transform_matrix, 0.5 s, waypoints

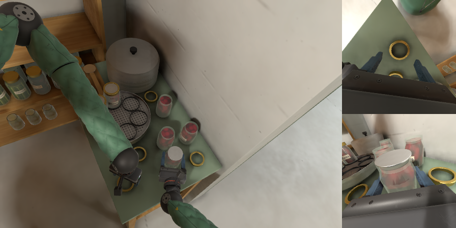R 768 -89 881, 82 55 -17, 56 -83 0, 77. L 556 -4 903, 0 0 -100, -24 97 0, 87. Base. Camera 374 -191 1811, 51 22 -83, 61 -78 16
right matrix: 0.144 0.560 0.816 0.768 0.098 -0.829 0.551 -0.089 0.985 0.001 -0.174 0.881; gripper: 0.077
left matrix: -0.971 -0.240 0.002 0.556 -0.240 0.971 0.001 -0.004 -0.002 0.000 -1.000 0.903; gripper: 0.087
base: 0.000 0.000 0.000

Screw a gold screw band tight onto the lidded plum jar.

right matrix: 0.142 0.560 0.816 0.767 0.098 -0.829 0.551 -0.089 0.985 0.002 -0.173 0.883; gripper: 0.067
left matrix: -0.971 -0.241 0.003 0.554 -0.241 0.971 -0.001 -0.002 -0.003 -0.001 -1.000 0.839
